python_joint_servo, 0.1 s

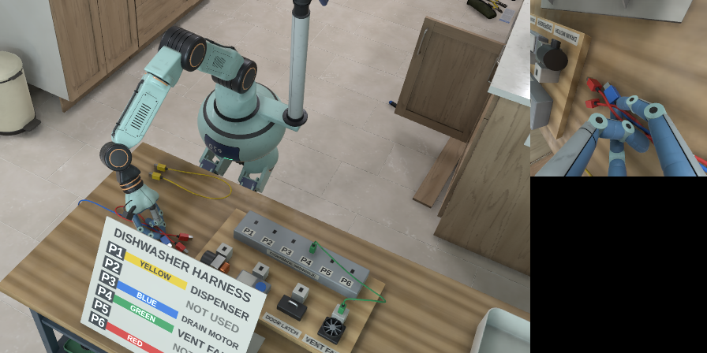R joints 4 32 83 45 58 71, 571 112 26, 10 58 -81, -15 -79 -59, 13, tips 0 28 102, 10 0 145, -6 -1 145. Torso joints 152. Base. Camera 1374 736 1333, -64 -26 -72, -46 88 9
arm.servo_j([0.061, 0.557, 1.455, 0.782, 1.014, 1.238])
arm.gripper.move(0.013)
arm.move_thumb(0.000, 0.028, 0.102)
arm.move_index(0.010, 0.000, 0.145)
arm.move_middle(-0.006, -0.001, 0.145)
torso.move(0.152)
base.move(0.000, 0.000, 0.000)

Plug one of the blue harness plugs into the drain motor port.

arm.gripper.move(0.012)
arm.move_index(-0.001, 0.000, 0.141)
arm.move_middle(0.012, -0.005, 0.134)
